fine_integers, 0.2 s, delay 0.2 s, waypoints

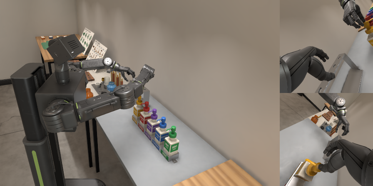R 432 258 207, 1 -2 -100, -34 94 -2, 34, tips 13 15 105, 20 62 105, 5 62 106, -9 33 56, -18 33 50. L 380 498 201, 52 -14 -85, -82 22 -53, 45, tips 12 -11 105, 20 -68 106, 5 -68 106, -8 -34 55, -18 -34 49. Base. Camera 367 -963 829, 5 89 -45, 100 -4 4
43158,25823,20718,-5393,30912,-350,3443,1332,1533,10473,1975,6232,10550,492,6238,10563,-854,3346,5555,-1798,3268,4977,37995,49768,20119,-16626,21653,-6276,4492,1241,-1059,10478,2024,-6791,10568,523,-6832,10553,-830,-3389,5524,-1840,-3373,4918,0,0,0

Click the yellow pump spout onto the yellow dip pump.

43842,24050,20869,-5625,30933,14,3005,1278,1826,10465,1971,6203,10547,488,6212,10556,-861,3391,5521,-1727,3275,4896,38087,49790,20096,-16623,21673,-6212,4540,1248,-1069,10480,2023,-6875,10559,519,-6840,10550,-839,-3448,5378,-1827,-3374,4925,-8,3,0
